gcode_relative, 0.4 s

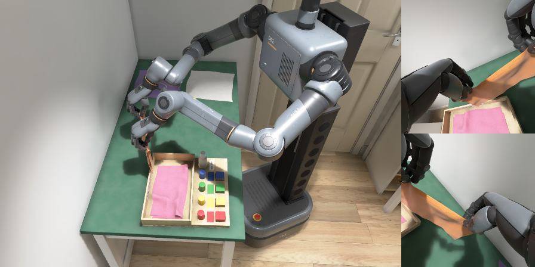R 644 -160 183, -2 1 -100, 99 -15 -2, 0, tips 17 43 122, 24 57 124, 6 60 124, -13 53 121. L 672 2 185, 1 0 -100, -99 15 -1, 0, tips 15 -43 121, 24 -56 124, 6 -55 124, -13 -51 121. Base. Camera 783 807 1051, -27 -64 -72, -92 39 0

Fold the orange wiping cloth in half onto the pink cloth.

T1 G91 G1 X-0.3 Y-2.3 Z-0.2
T2 G91 G1 X0.4 Y-2.2 Z0.3
M100 (base) 0.0 0.0 0.2
